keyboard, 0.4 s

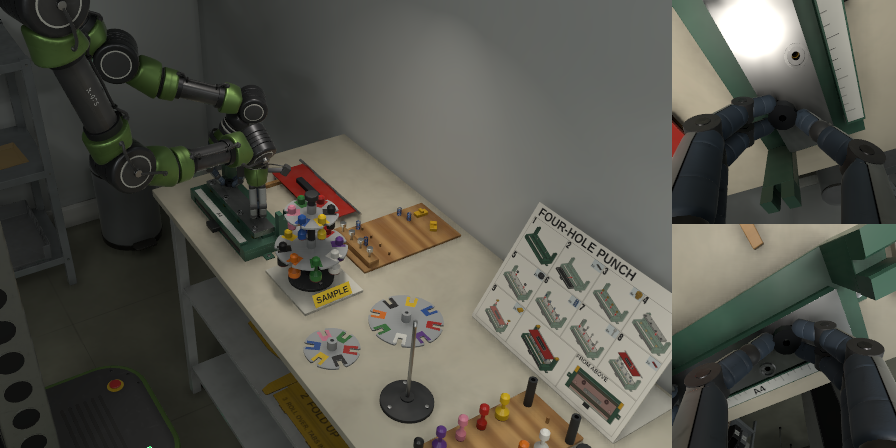R -169 1159 1665, 1 100 -3, 15 -3 -99, 15, tips 0 -16 145, 12 16 146, -12 16 146. L -256 1160 1798, 0 100 0, -100 0 -5, 16, tips 0 18 145, 12 -15 146, -12 -15 146. Base. Camera 2038, 1 58 81, 100 -2 0

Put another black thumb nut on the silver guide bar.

R> d2 i1 e26 x15 L> r1 w1 e26 x14
